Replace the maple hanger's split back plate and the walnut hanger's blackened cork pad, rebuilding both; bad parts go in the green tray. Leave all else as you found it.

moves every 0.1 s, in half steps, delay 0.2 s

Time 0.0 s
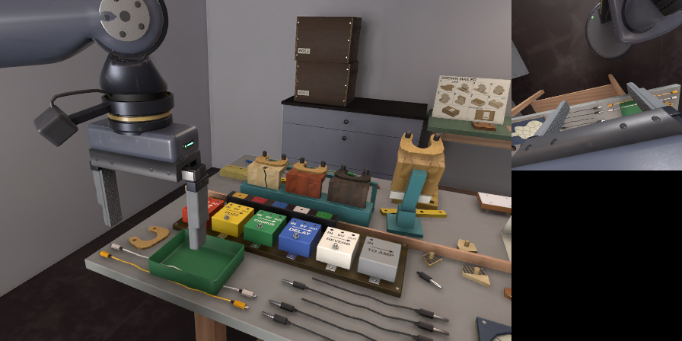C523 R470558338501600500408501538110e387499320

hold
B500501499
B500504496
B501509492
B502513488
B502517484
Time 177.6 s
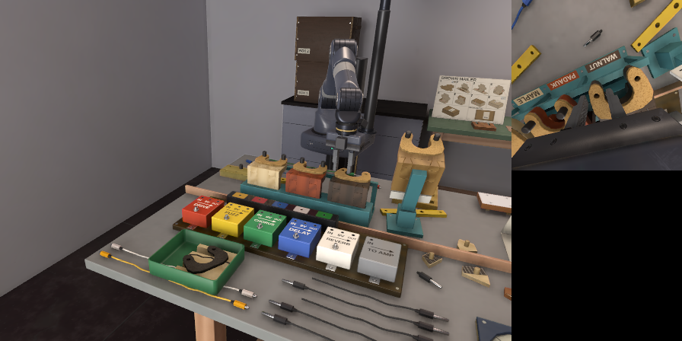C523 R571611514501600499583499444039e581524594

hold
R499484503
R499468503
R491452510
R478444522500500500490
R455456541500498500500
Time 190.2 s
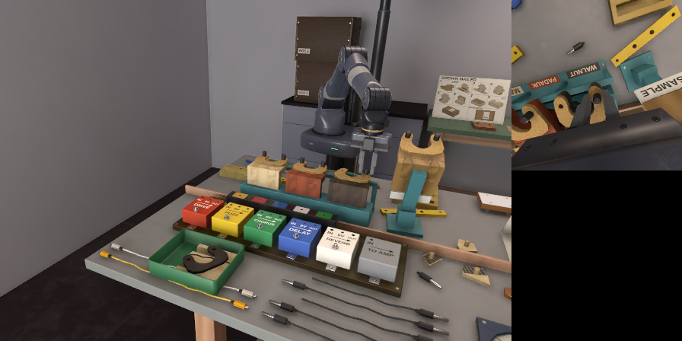C523 R588609507500600500590500457024e589530590

R499484503
R497470505
R487462513
R474462523500500500504
R449472543
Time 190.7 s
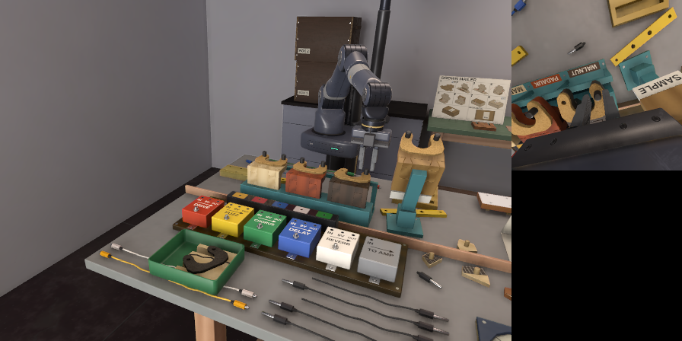C523 R587604508500600500590500457024e589528591

R431488559
R418494570
R415496573
R416502570
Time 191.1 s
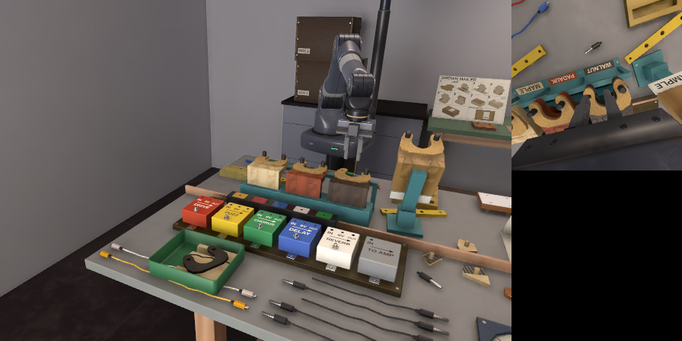C523 R575601517500600500590500457028e585520597

R414510571
R416522570
R418530570
R421534567
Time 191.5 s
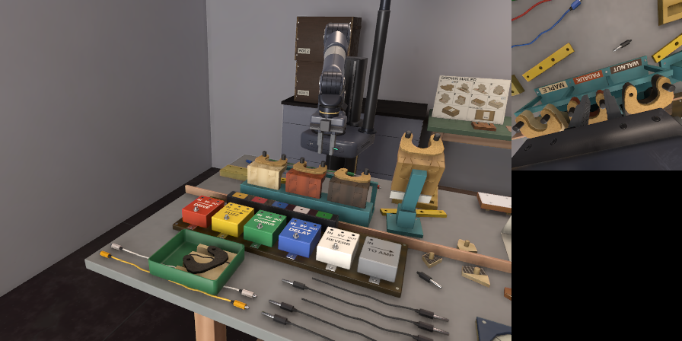C523 R555603534500600500590500457028e575510609

R421536567
R419536567
R418536570
R418536570
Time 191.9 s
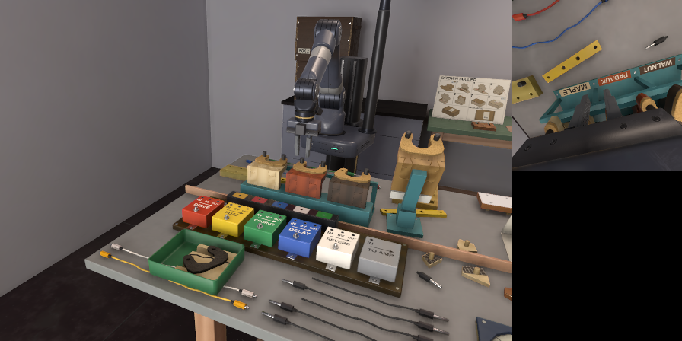C523 R539610547500600500590500457028e569508613

R419538567
R419538567
R421536567
R419536567
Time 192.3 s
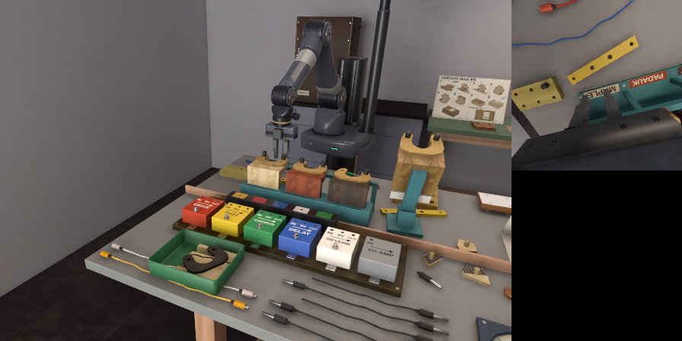C523 R522619561501600500590500457028e560508618

R422534564
R434530556
R444526548
R462516532
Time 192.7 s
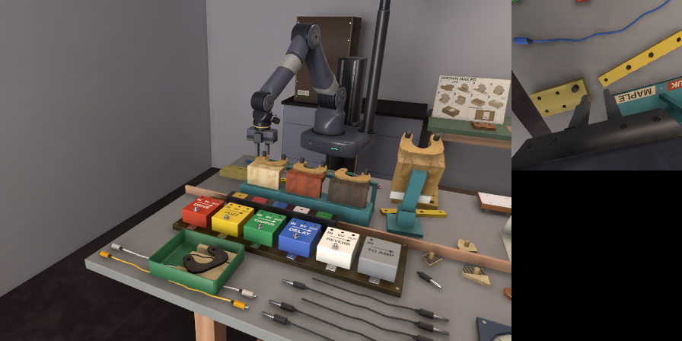C523 R504627575501600500590500457028e549511621

R477508520
R491504510
R497502503498502501500
hold
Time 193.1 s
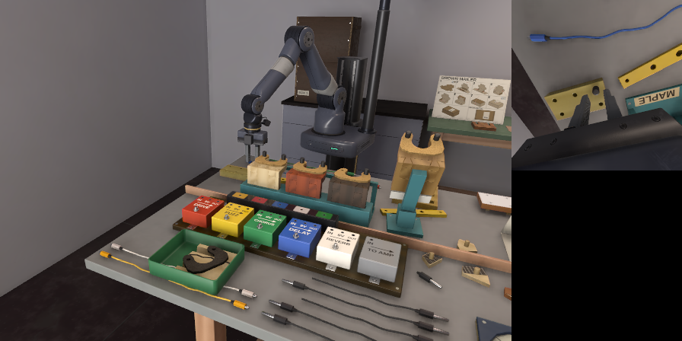C523 R497630582500600500590500457028e543514623

R503498501
hold
hold
R501498502
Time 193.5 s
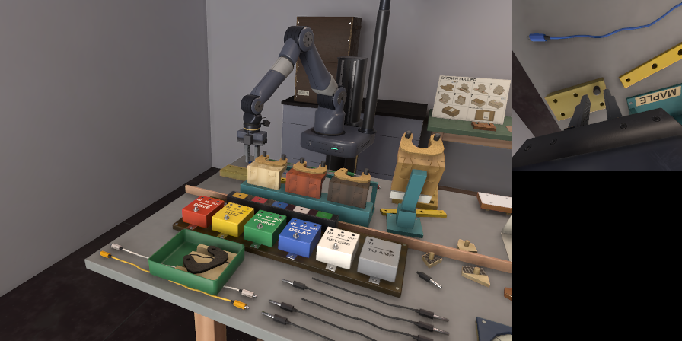C523 R497630581500600499590500456028e543514624

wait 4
R503500501
hold
hold
hold
R501506502
R501514502
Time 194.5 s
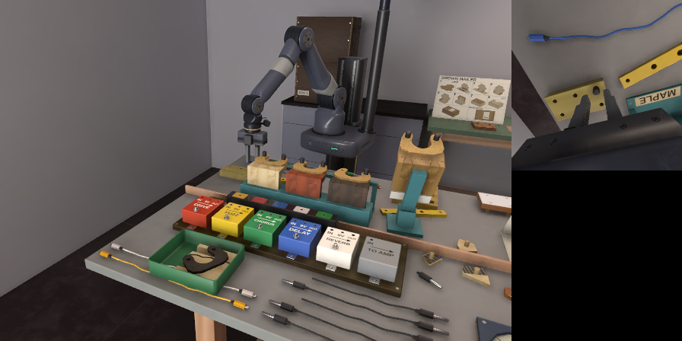C523 R497630581500600500590500456028e543514624

R501524502
R501530504
R503526503
R503516503
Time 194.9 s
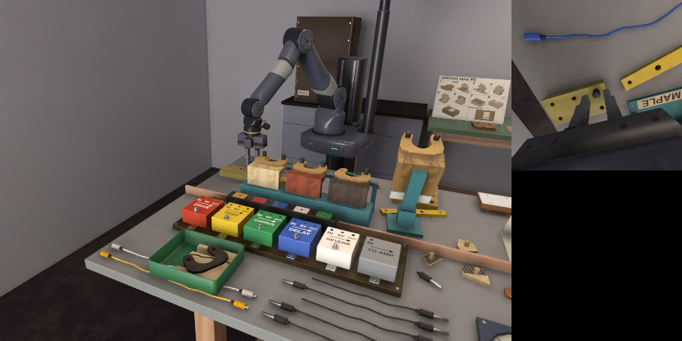C523 R497636582500600500590500456028e541516622

R501506502
hold
hold
R501498502500500500480
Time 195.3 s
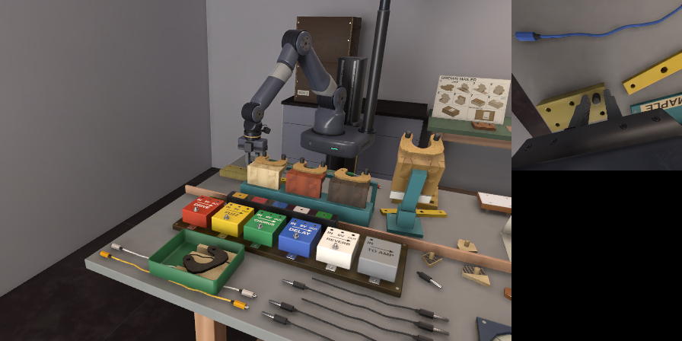C523 R497638582500600499590500456028e540517621

hold
hold
hold
hold
hold
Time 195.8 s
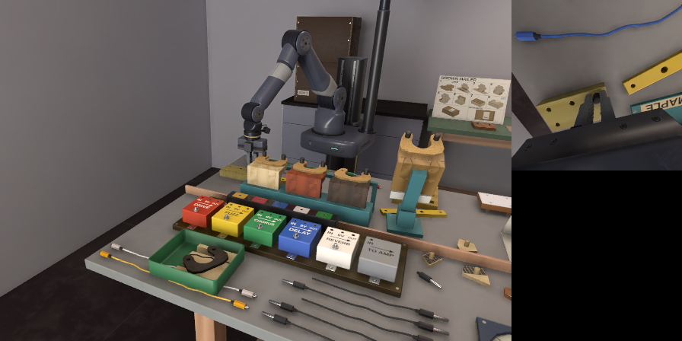C523 R497638582500600500590500456014e540517621

R501486502
R503472501
R504456499
R509446495
R527446480
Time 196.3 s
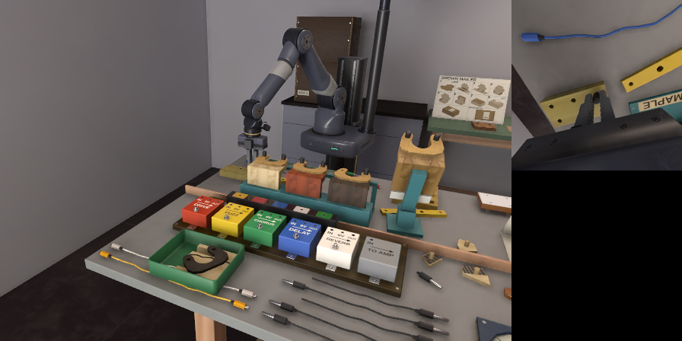C523 R497634582500600500590500456014e541516622

R545454464
R561458448
R567456442
R572456438
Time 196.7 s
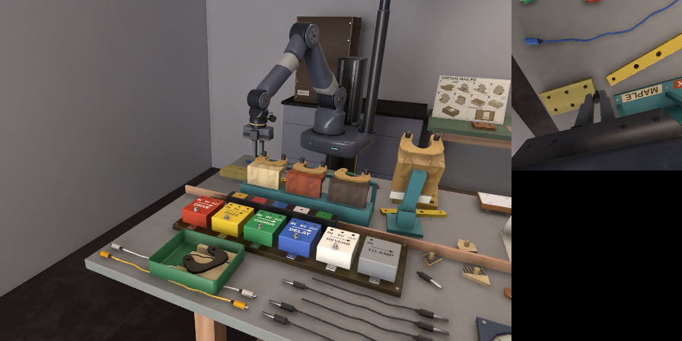C523 R506622574500600500590500456014e550509623

R570456438
R571458440
R571456440
R571456440
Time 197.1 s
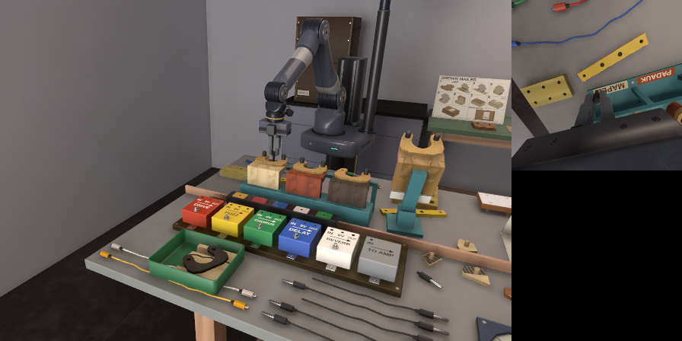C523 R521613560500600500590500456014e560507620

R572456438
R570458438
R569458441
R571458440
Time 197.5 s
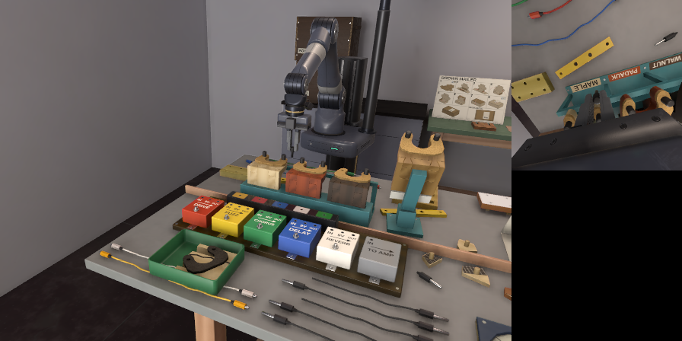C523 R537603546500600500590500456014e568506616

R571460440
R574466437
R573480435
R572498438
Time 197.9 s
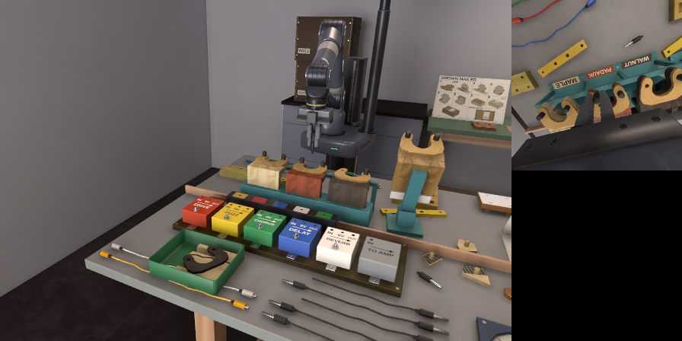C523 R551596534500600499590500456014e573508612

R567512442
R556520452
R543524464500500500500
R527520478
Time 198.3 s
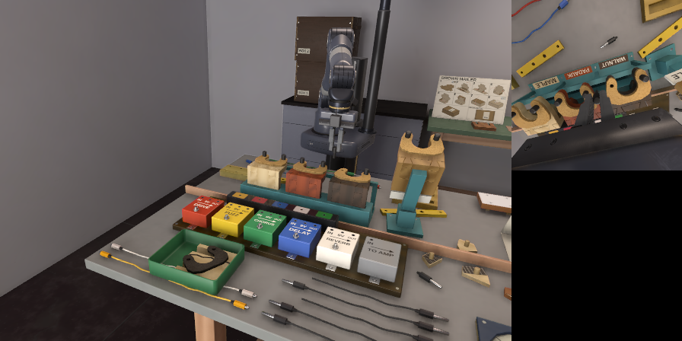C523 R566596520500600500590500456014e579515603

R515514489
R506506498
R501502502
hold
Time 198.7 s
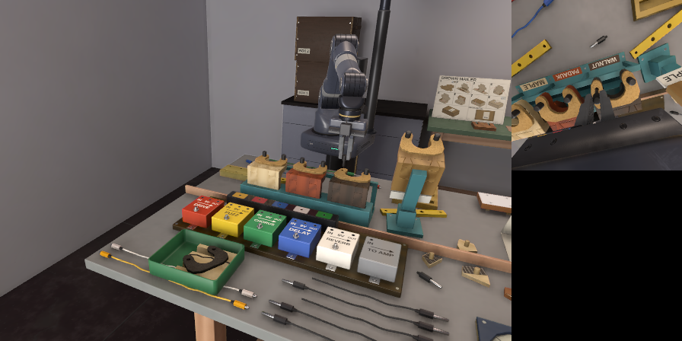C523 R572601515500600500590500456014e582521597

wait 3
R499496504
R497496505
hold
hold
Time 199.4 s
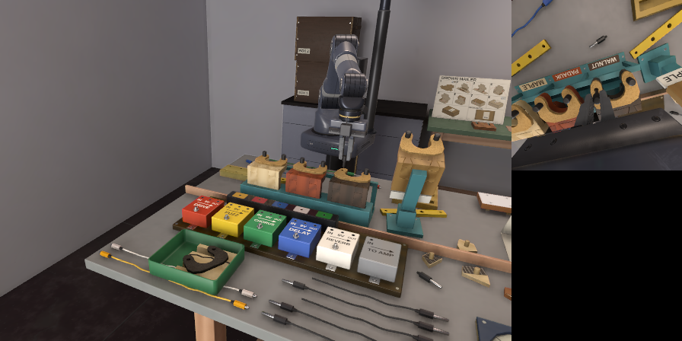C523 R572601515500600500590500456014e582520597

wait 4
R499506503
R496516501
R499520503
R499518503
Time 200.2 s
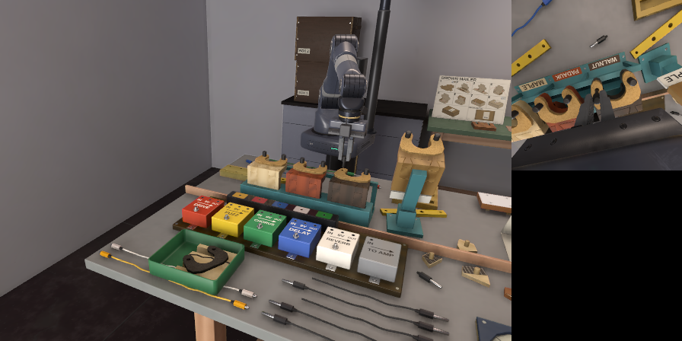C523 R571602515500600500590500456014e582521597

R501516504
R499514504
R499508503
R499506503
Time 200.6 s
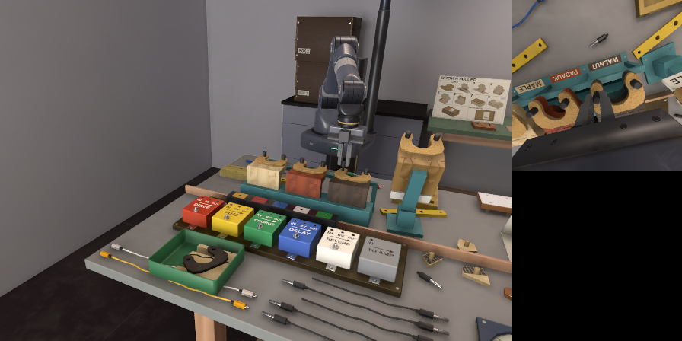C523 R572606515500600500590500456014e582522596

hold
hold
R499510503
R499518503
R499524503
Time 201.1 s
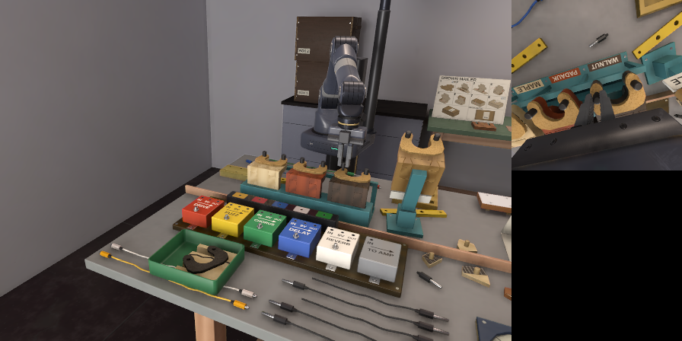C523 R572607515500600500590500456014e582522596

R499526504
hold
hold
R499506503
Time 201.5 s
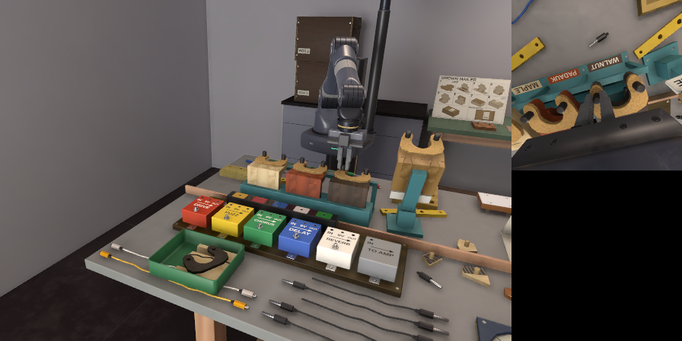C523 R572609515500600499590500456014e582523595

R499500503502500499510
R499498503
hold
hold
R499496504
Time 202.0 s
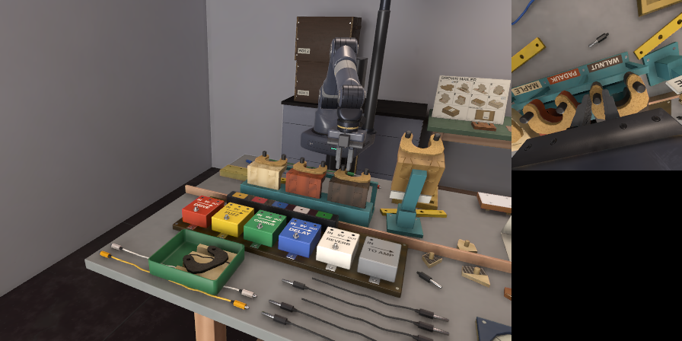C523 R571609515500600500590500456024e581523595

hold
hold
hold
R499486503
R499472504
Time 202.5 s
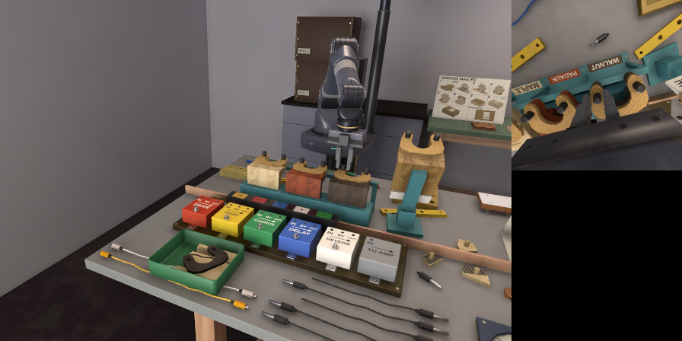C523 R571609515500600500590500456024e581523595

R504460513
R511454528500500500536
R524458553
R534464577
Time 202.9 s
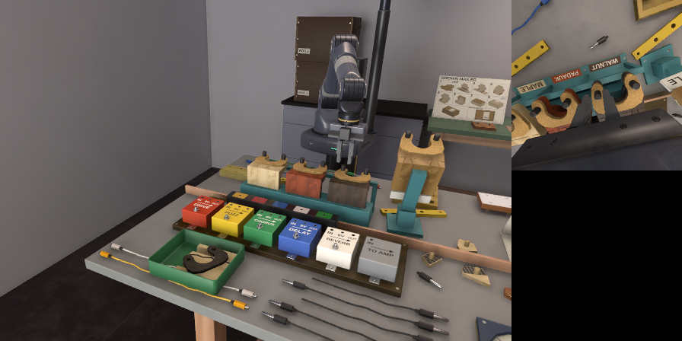C523 R573601518500600500590500456025e582519599

R538470587
R538470587
R534474575
R527480563
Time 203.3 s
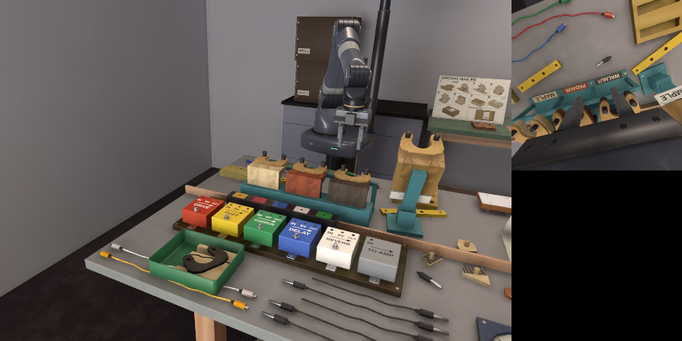C523 R581595535500600500590500456060e586505614

R518488540
R511490526
R504494513
R500498506
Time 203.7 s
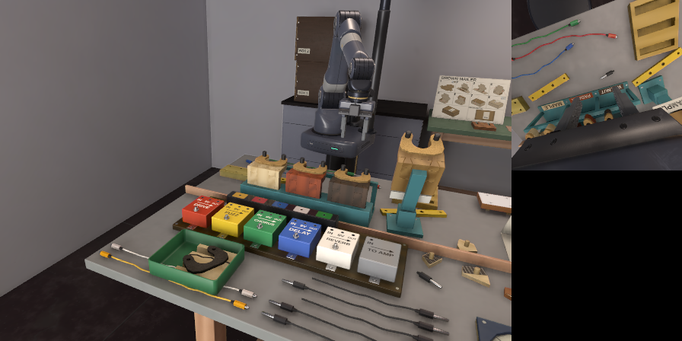C523 R585591544500600500590500456060e589499622

hold
hold
hold
hold
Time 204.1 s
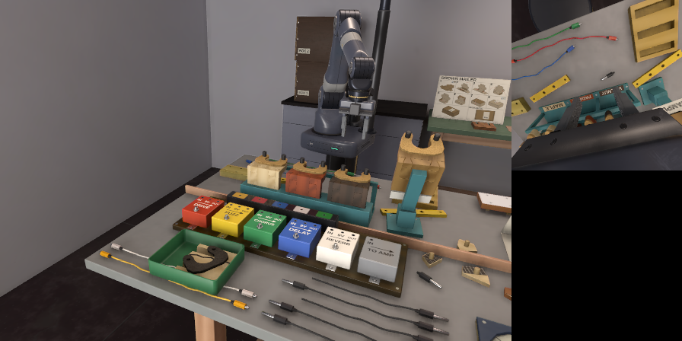C523 R586591545500600500590500456060e589499623

hold
hold
hold
hold
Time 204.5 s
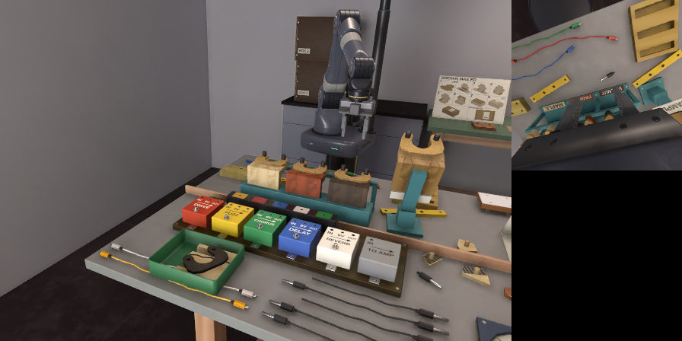C523 R586591545500600500590500456060e589499623

hold
hold
hold
hold
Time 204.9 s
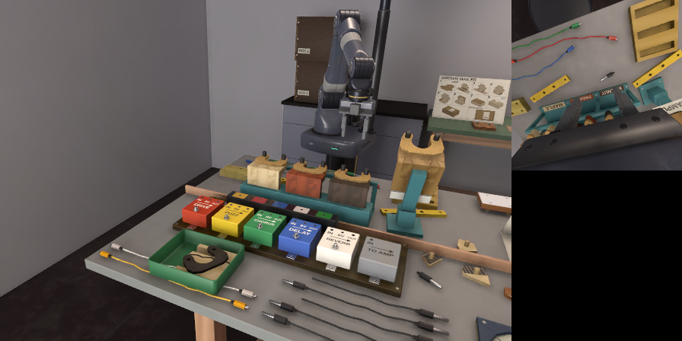C523 R586591545500600500590500456060e589499623

done
